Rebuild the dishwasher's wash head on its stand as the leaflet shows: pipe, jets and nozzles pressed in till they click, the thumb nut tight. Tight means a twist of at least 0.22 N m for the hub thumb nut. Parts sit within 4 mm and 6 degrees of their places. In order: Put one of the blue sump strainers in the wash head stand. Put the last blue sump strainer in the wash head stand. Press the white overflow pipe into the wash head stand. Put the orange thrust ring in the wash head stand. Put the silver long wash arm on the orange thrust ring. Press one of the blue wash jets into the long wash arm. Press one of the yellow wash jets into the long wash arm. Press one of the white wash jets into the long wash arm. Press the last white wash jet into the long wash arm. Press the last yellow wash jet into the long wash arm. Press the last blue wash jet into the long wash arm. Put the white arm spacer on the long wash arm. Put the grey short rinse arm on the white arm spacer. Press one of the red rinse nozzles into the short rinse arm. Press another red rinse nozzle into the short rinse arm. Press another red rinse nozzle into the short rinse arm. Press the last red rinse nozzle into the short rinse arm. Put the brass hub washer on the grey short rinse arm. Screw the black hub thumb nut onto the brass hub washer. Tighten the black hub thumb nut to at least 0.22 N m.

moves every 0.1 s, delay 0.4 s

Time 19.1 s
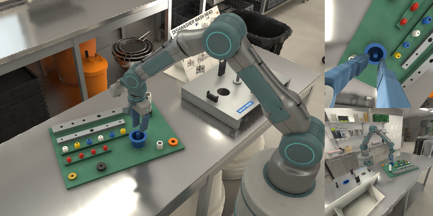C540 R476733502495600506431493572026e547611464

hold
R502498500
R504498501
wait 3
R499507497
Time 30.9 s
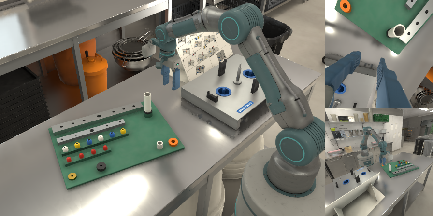C540 R508720557500600502431499572046e563614489

R486504495
R495501497
hold
R501498499500500500500
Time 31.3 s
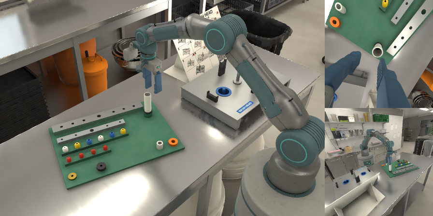C540 R487721551500600500431500572046e552623488

R502499500
hold
hold
hold
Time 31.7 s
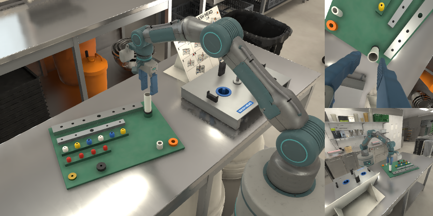C540 R484722550500600500431500572046e550625488

hold
R503498500
R504498500
hold
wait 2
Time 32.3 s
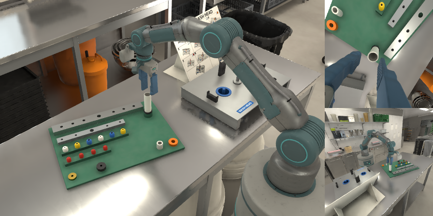C540 R484722550500600500431500572046e549626488

R498507497
R496517495
R497525495
R500529498
R502530499
